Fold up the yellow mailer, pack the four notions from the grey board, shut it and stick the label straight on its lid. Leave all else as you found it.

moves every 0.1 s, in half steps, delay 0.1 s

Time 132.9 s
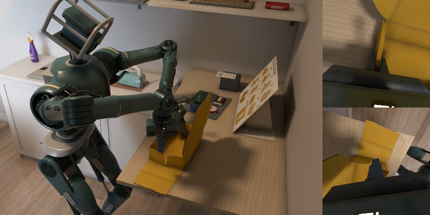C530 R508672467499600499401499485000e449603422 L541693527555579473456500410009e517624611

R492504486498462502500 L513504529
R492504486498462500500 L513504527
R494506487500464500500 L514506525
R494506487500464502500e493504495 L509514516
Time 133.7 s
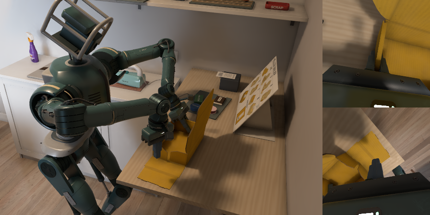C530 R504674461499600497424497434000e446606418 L544693533555579473456500410009e514624618

R486540465500464502500
R487548463500464502500
R488554467500466502500
R489564473500472502500e488526486
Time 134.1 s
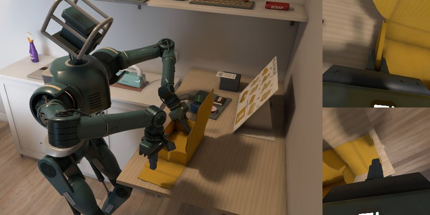C530 R501683453499600497445497417000e441612413 L544693533555579473456500410009e514624618

R492572478500478500500e494524489 Le501506496
R498562487
R501544496
R502528500
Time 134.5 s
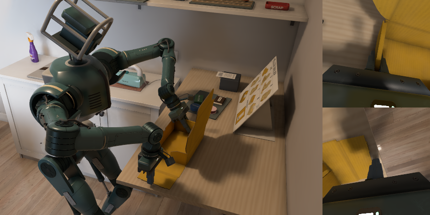C530 R499696450499600497456497410000e440618411 L544693533555579473456500410009e514624618

R504516501
hold
R502502500
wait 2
R505502505
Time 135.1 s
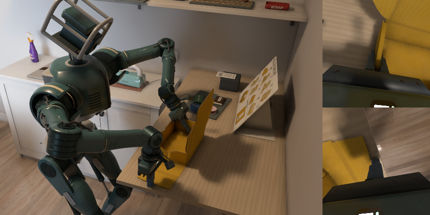C530 R499699450499600497456497410000e441619411 L544693533555579473456500410009e514623618

R508502510
R510502512
R510502512
R508498512509500496500
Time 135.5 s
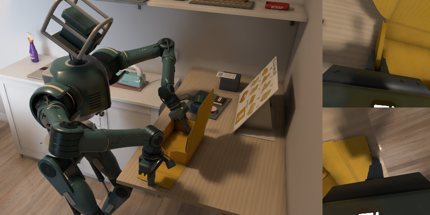C530 R499699451499600496456496410000e442619412 L544693533555579473456500410009e514623618

R508490512520500492500
R508482512527500487500
R510476514531500486500
R511474518531500486500
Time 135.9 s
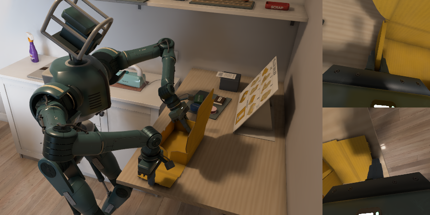C530 R500697451504600507456508411000e437621409 L544693534555579473456500410009e514624618

R512474523532498484500 L502524502
R515482529534498484500
R516488532533500486500
R518488532529500485500
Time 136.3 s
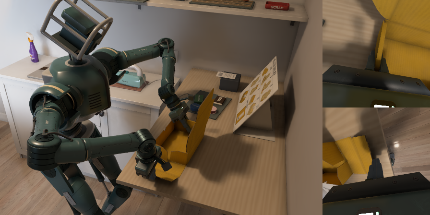C530 R501691454514595528458531415000e428625405 L544693534555579474456501410009e514624618

R521484530523502486540
R520472524517504485540e486496497
R518464522512506482540e482494497
R520460526508508481540e484496497
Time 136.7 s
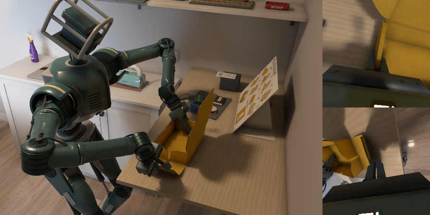C530 R505687459525587543462549422010e424627404 L545694534555579474456500410009e514623619

R523462531506510481540e490494498
R528472536506512481538
R528482536508512481500
R528490538508512479500
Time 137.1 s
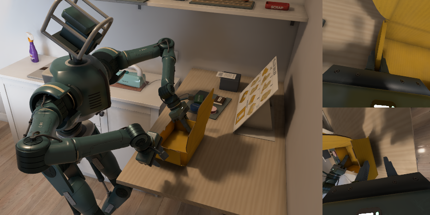C530 R509679466540580544464558427046e422626404 L545694534555579474456500410009e514623618

R528498538510512479500
R528506538510512481500
R526512533505512483500
R526512535503512484500
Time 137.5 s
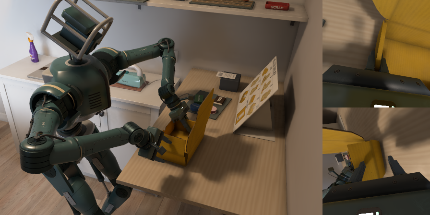C530 R514677474556570545468568434066e424626404 L545694534555579474456501410009e514623618

R524512535501514486500
R524514533496514487500
R523516529492514490488
R522512524483514493500e555506521
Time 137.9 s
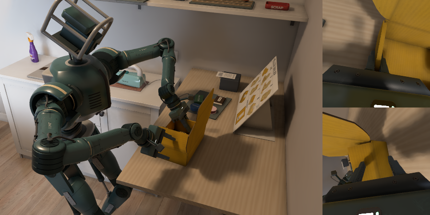C530 R518680482567563540470572438066e432629406 L545694534555579474456501410009e514623618

R518510522474512497484
R512512512469510504500
R506514501466508508493
R503516494464504509500
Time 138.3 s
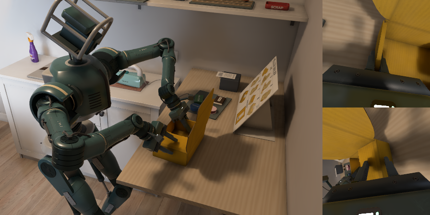C530 R521681486572566523466562429045e444628411 L545694534556579474456501410009e514623618

R503520494463504511495
R503524494463504513500
R503528494463502513500
R501530494463502513500
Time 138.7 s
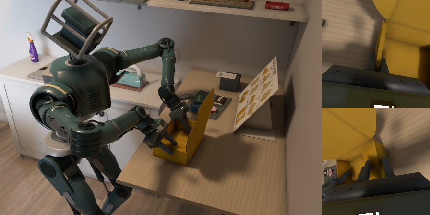C530 R521684486567574502460539417034e455623419 L545694534556579474456501410009e514623618

R501532494461502515497
R501532494462502517500
R501526494464502518493e543482555
R500514490477502514500e525484539
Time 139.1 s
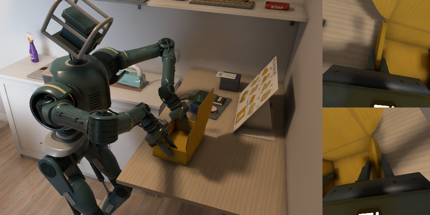C530 R521690486560578481457512411031e466620429 L545694534555579474456500410009e514623618

R498506489491500506490
R497500485497500504484
R495500483
R497500483
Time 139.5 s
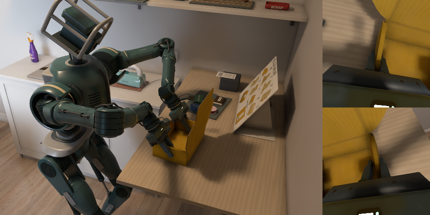C530 R521690485557578475457503410018e468618433 L545694534555579473456500410009e514623618

R498502487495502503500
hold
hold
R502502490498502502497
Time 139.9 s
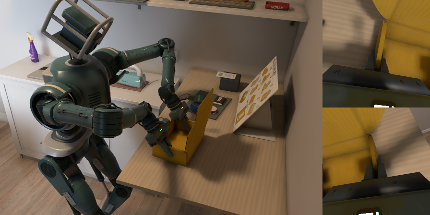C530 R520690484556578474456502410010e467618432 L544694534555579473456500410009e514623618

hold
hold
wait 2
R502510490
R502518490
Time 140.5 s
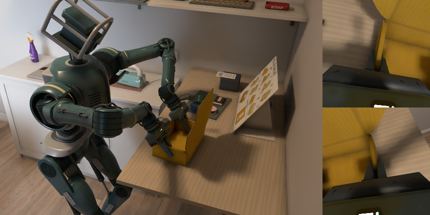C530 R520690484556578474456501410009e468617432 L544694534555579473456500410009e514623618

R502524490
R502530490
R502534490
R502538490
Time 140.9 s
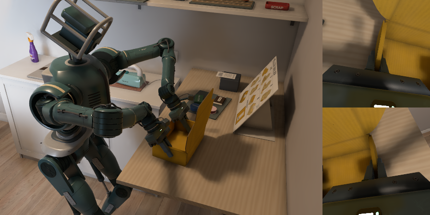C530 R520690484557578474456501410009e468618432 L544694534555579473456500410009e514623618

R502542490
R502544490
R500548490
R500550490499502506506
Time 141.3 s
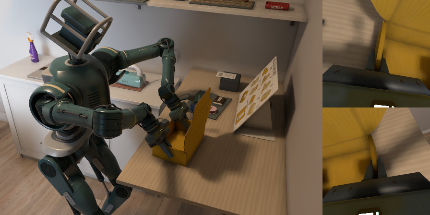C530 R520691484557577473456501410010e468619432 L544694534555579473456500410009e514623618

R500550490
R502544490
hold
hold
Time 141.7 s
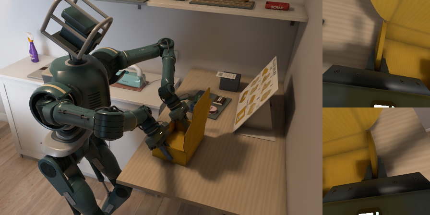C530 R520694484556578474457501410010e469620433 L544694534555579473456500410009e514624618

hold
R502522490498502502521 L504516501500500500521
R502512490 L507508497
R503498493 L509498496
R501484492500500500500 L509486496
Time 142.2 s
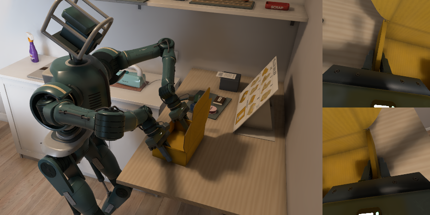C530 R520695484555579474456500410025e469620433 L544694534554580473456500410024e514623618

R494450499503500505500 L500452500503500505500
R483416505506500511500 L488418508506500511540
R473404505507500516500 L485404517507500516540
R465410500507500518500 L492414531507498518540
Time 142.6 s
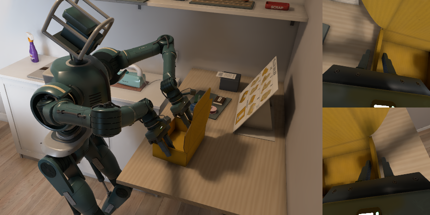C530 R518685484551582475456500410031e465614431 L544684534551582475456500410039e513618619

R452424483508498520500 L512438555505492515540
R435438467510494522500 L528464580504486513540e466494551
R427450458510494522500 L536482590504484511534e465504555
R423454453508494520500 L540488593502484509500e466512551
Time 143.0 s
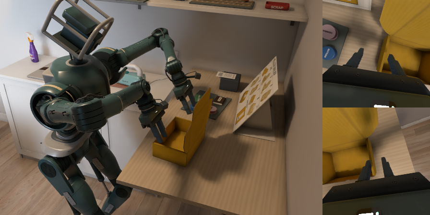C530 R508667481539590482458500409031e453607423 L546670546543588481461499408075e506612628

R423458453508494520500 L540492593502484509500
R425462453508494520500 L540490593502482509500
R453478471506496513500 L540490593502482509500
R484494489501500506500 L540490593504484509500
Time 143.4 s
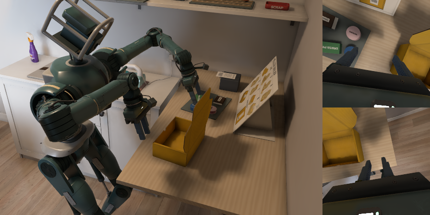C530 R491657471527596490462501407031e436607413 L555667566538591487473498404100e499616639

L542492593504484511500
L542492593502484511500e485504515
L540490591502484509500
L538490589502484509500
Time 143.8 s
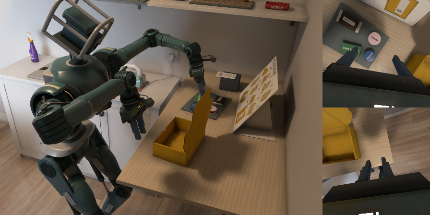C530 R489656469524597490462500407031e434608412 L564665586532594493485498401100e495618644

L537492584502484509500
L531492573503488507500
L521494549503492505500
L511498529
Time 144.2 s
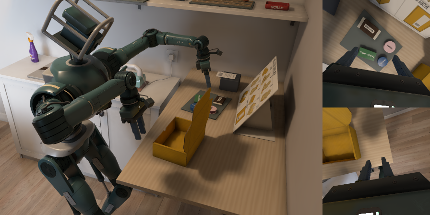C530 R489657469524597490462500407031e434608412 L572663604527596498495499400100e494619645

L506500511502498500500
hold
hold
R500500500
